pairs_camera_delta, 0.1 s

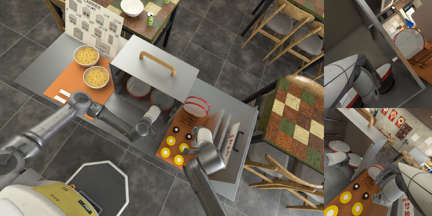R 156 148 804, -16 33 93, 29 -89 36, 28, tips 15 29 134, 26 73 135, 7 73 135, -11 44 71. L -22 18 1043, 11 -10 99, -53 84 15, 0, tips 22 -48 87, 19 -52 134, 7 -47 80, -11 -44 71. Base. Camera 1077, 17 -33 -93

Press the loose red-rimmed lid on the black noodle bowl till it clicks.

R: position x=+0 y=+0 z=+0 grip=-1 thumb thumb_x=+0 thumb_y=+0 thumb_z=+0 index index_x=+0 index_y=+0 index_z=+0 middle middle_x=+0 middle_y=+0 middle_z=+0 ring ring_x=+0 ring_y=+0 ring_z=+0 | L: position x=-1 y=+2 z=+11 rotation rx=+0.0 ry=-0.1 rz=+0.0 thumb thumb_x=+0 thumb_y=+0 thumb_z=+0 index index_x=+0 index_y=+0 index_z=+0 middle middle_x=+0 middle_y=+0 middle_z=+0 ring ring_x=+0 ring_y=+0 ring_z=+1 | base forward=+0 left=+0 turn_left=+0.0
